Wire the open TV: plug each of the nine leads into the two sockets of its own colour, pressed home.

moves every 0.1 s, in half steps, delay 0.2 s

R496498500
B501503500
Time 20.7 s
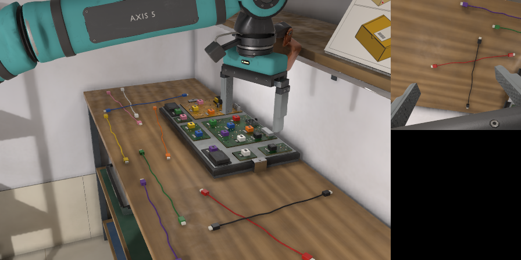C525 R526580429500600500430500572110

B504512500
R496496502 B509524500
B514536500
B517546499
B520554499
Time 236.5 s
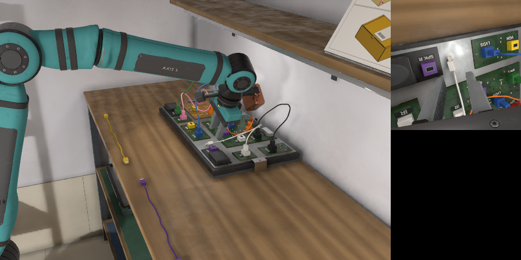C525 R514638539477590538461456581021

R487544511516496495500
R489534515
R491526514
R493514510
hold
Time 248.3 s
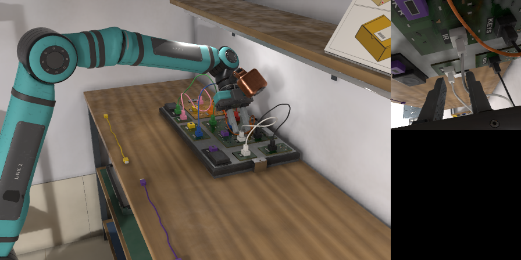C525 R535636538524575438593500536030

R493492484
R493492484
R493492484
R493492486
R493492486
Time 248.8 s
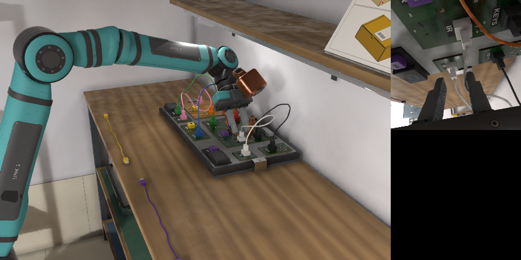C525 R534635535524575438593500536030

R493492484
R493492484
R493492484
R493492486
R493492486
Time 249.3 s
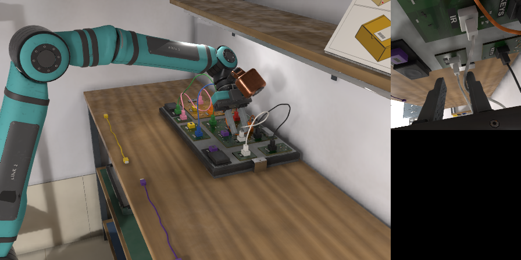C525 R533634532524575438593500536030

R493492486
hold
hold
hold
hold
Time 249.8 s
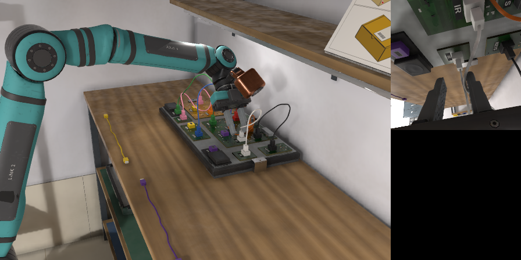C525 R532633530524575438593500536030

R484478507502498498500
R465462510504494496500
R434452503508486496500
R407458487510480501500
R383468472516472505500
R370478463520466509500
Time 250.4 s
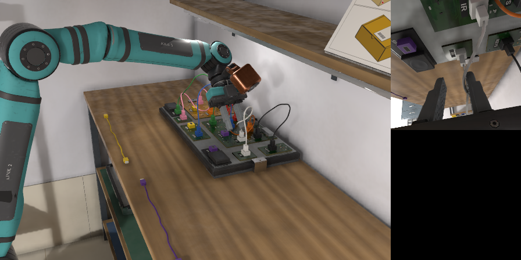C525 R524628530528576442591498541030

R362488457527460515500
R360496453531458520500
R361506447537462528500
R363514441538466536500
R366522429540476548500
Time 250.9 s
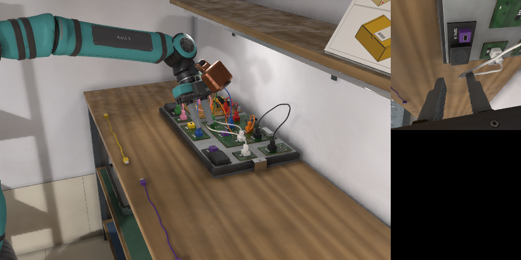C525 R500626523532588464578497562035

R358518417541484556500
R509486513494502492505 B500500500
R556486545
R591492563
hold
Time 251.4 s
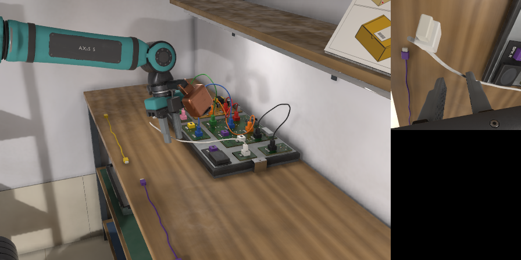C525 R485629513520596482573498569040

hold
hold
hold
hold
hold
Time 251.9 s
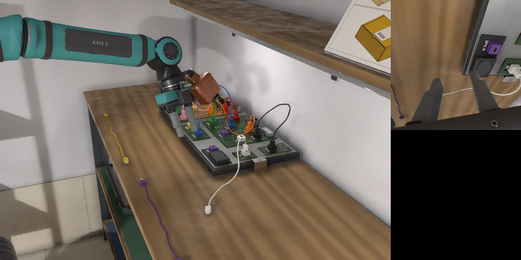C525 R494629520529592473574496567040

hold
hold
hold
R501494482498492504489
R506492466494480508500
R511496446489462515500
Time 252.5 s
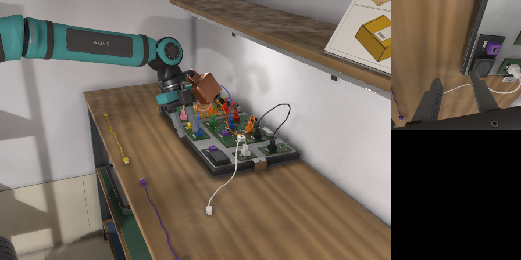C525 R495629520529592473574496567040

R513504437485446523500
R516510431480432529500
R516512433478424531500
R513512437480420533500
R513510441482418533500
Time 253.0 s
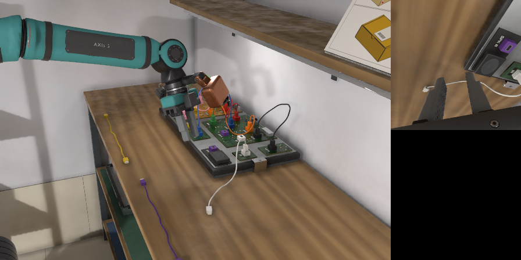C525 R498630508524593473545514588029

R513510445482416533500
R513510447484416533500
R511510448486414531500
R511510448486414531500
R511510448488414529500
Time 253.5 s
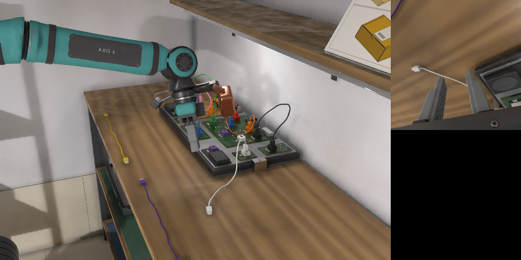C525 R500632498518595474492528596029

R511510448490414530500
R513510449492414530500
R513510447492414530500
R513510447492414530500
R513510443495414528500
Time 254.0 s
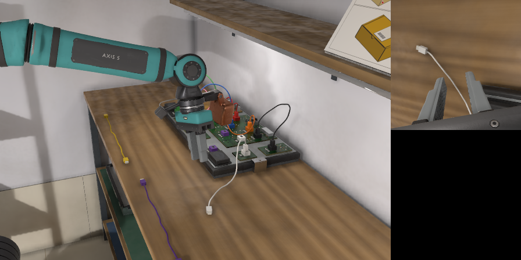C525 R503635487512597477431525568029

R513512441497416528500
R513514441499420526500
R513516441499430524500
R513520445499440520500
R508526456499454518500
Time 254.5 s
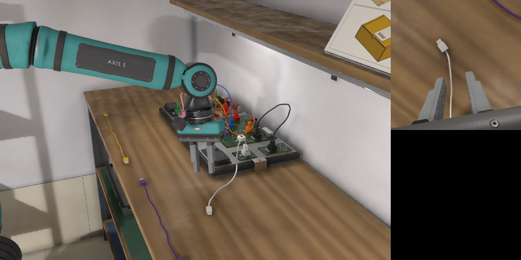C525 R506638476506598480403510520029

R504530468499468516500
R501524482
R498514492500492506500
hold
hold
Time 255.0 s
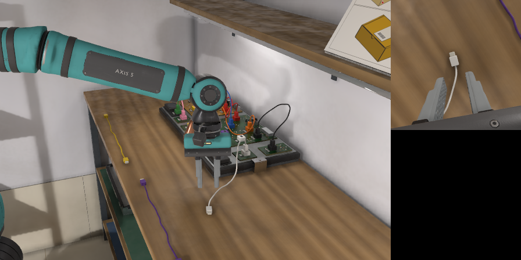C525 R507643470501598481400500498029

hold
R498524492496498500500
R499550486492496500500
R501562484
R499556488
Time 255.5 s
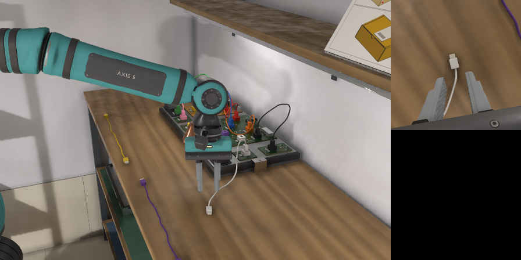C525 R507646469501598479400500497029

R499540490
R496528494
R498516496
hold
hold
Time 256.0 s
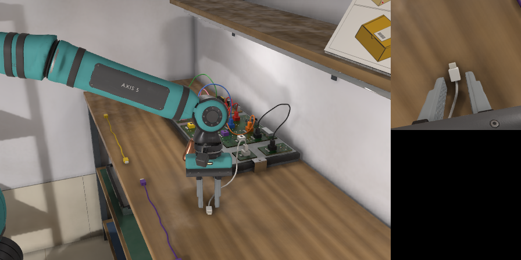C525 R508655467501597477400500496029

hold
R498498500500500500470
hold
hold
hold
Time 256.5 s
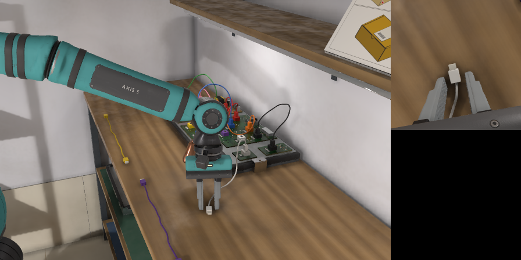C525 R508656467501597477400500496013

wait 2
R502472508500500492500
R509446522503502484500
R523430557505506472500
R535430592512514465500
R546434619518522457500
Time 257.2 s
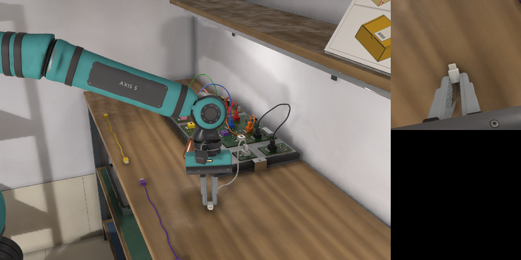C525 R509650470507597478400506497013

R545432631525530451500
R543428630533538448500
R542424626539542446500
R540424622547546448500
R536424620551546453500
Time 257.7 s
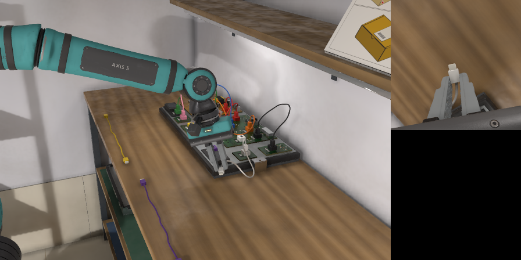C525 R518637493533594488409535521013

R536426620556546457500
R536430620560544459500
R540436622564542463500
R542444626568540469500
R547464631569538478500
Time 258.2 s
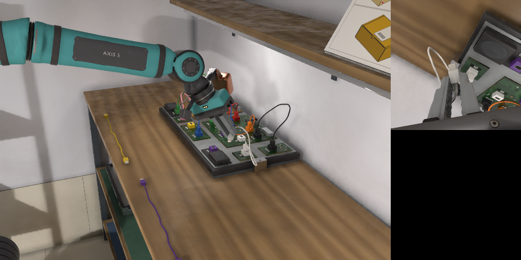C525 R526624516558581506434544561013

R553486633569536484500
R557518629565532491500
R558544619558528497500
R553564599546524502500
R542572576536518506500
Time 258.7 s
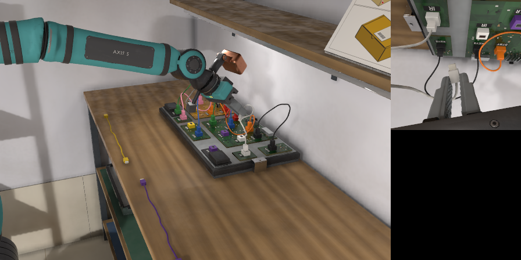C525 R537622541570568522456517588013

R527570549524512507500
R515562527514508507500
R505542512
hold
R498508502
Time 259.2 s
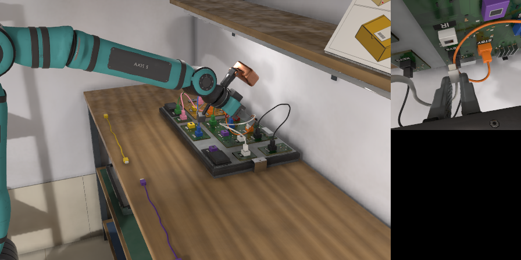C525 R543636552570566527464500593013

hold
hold
hold
hold
hold
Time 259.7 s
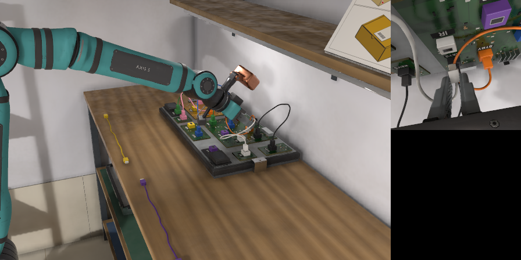C525 R543637552570567527464500593013

R494508498500500500507
R490520497
R490524497
R492520498
R488510495
R480502493
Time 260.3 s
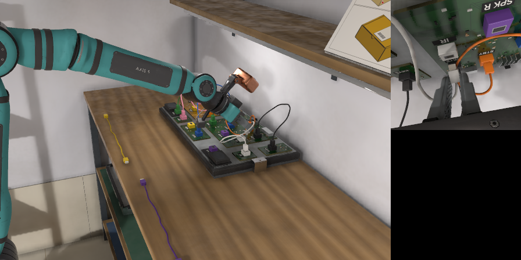C525 R542640551569567527464500593013

R476496491
R476492493
R480484493500500502507
R484478495
R482478493
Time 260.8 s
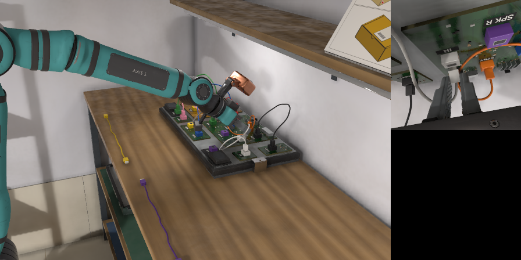C525 R539640550570566527464500593014

R476486491
R480494493
R486500495
R492506498
R496510500
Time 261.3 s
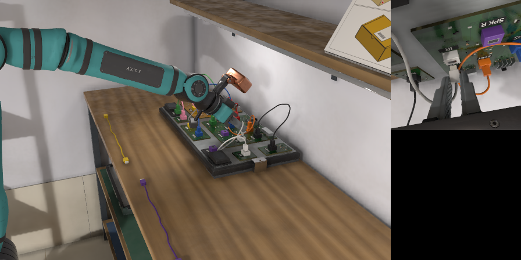C525 R536638549569567527464499593013

R498508500
R498504500
hold
hold
R500502500496500508490
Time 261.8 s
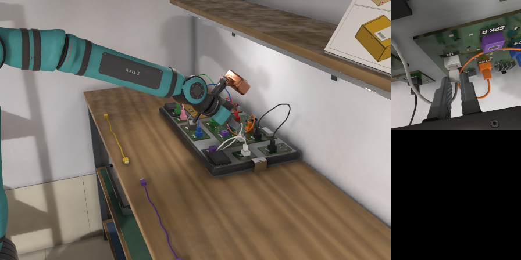C525 R536639549569567527464499593013

R500504502493500516500
R500512502493500516500
R500518500
R498520498502500496500
R496518498507500486500
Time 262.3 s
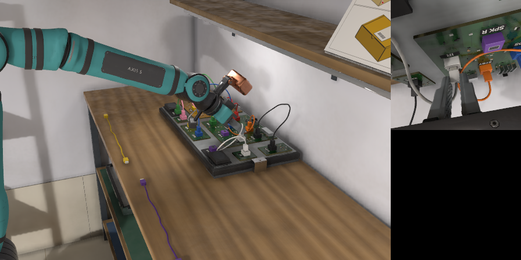C525 R536640549565571525464500593013

R494512498509500476500
R494512498509500476500
R496508498502500492500
R498506500495500512500
R498504500493500518500
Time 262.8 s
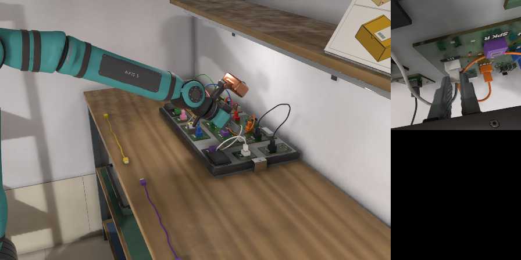C525 R536641549574561529464500593013

R498504500
hold
hold
hold
hold
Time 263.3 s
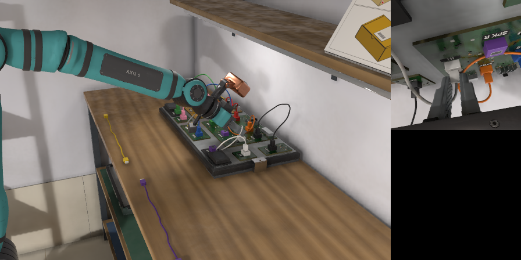C525 R536641549570566527464500593013

R498500500500500502517
R498498500
hold
R494490498
R478472491500500498500
R463452484502500494500
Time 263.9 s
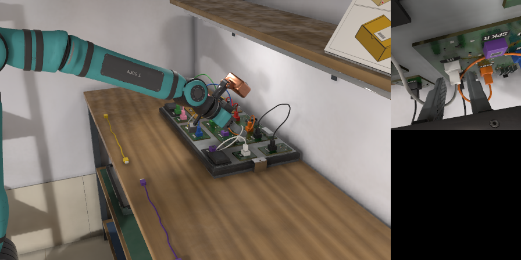C525 R536641549569567527464499593030

R447434479504500492500
R439428477504500492500
R437426477505498490500
R437426477505498490500
R437428475506502492500
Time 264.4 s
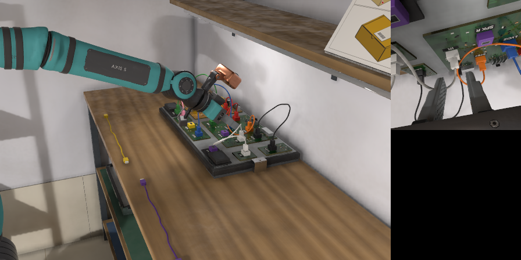C525 R526629545572563529464499593030

R435432473508506498500
R435436471514512507500
R436440469517518515500
R436450467521524523500
R434460463523528529500
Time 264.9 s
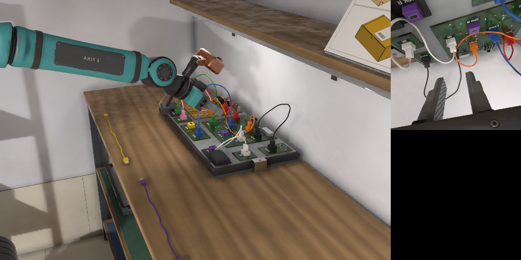C525 R515618541573561529468493595030

R428480454524534537500
R425500444526540545500
R425524436527546553500
R429542432527552557500
R434552428527554561500
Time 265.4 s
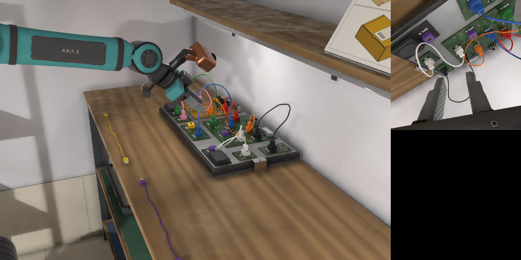C525 R501615531562574525496472596030

R436552427525556561500
R436550425525556563500
R436548425525558563500
R434546422525558561500
R432542420525558561500
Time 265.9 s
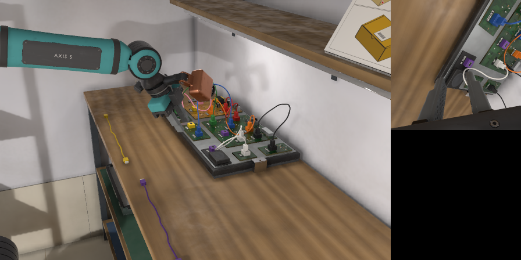C525 R487626516534591522548463579030

R430542418525558559500
R428540416525558559500
R430542418523556555500
R432542420521552553500
R438544429518544547500
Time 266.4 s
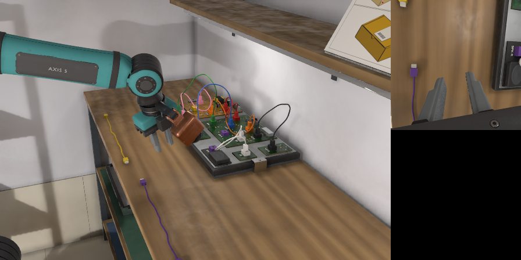C525 R474634501507595531586478547030

R445546439514536541500
R456548460510526533500
R467546478507516524500
R480534493503508516500
hold
